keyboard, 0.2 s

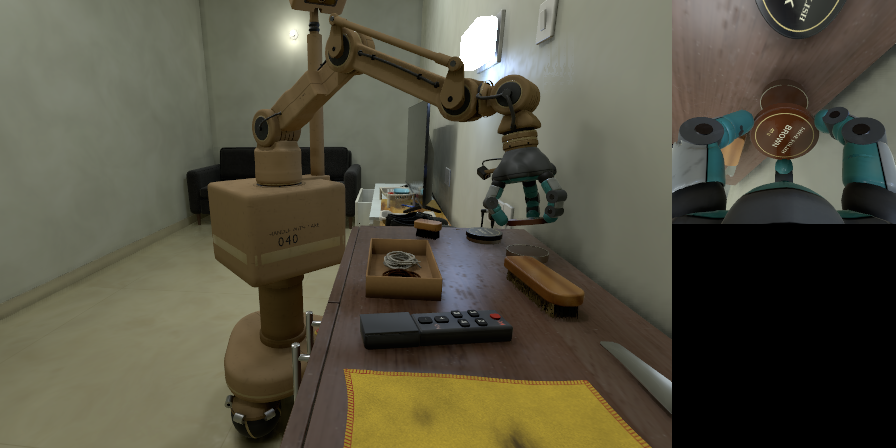R 357 161 671, 10 97 -24, 98 -13 -11, 71, tips 0 -45 119, 40 23 120, -40 23 120. Camera 1027, 0 26 97, 100 1 0

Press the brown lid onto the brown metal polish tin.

> a1 f10 w1 l1 x15
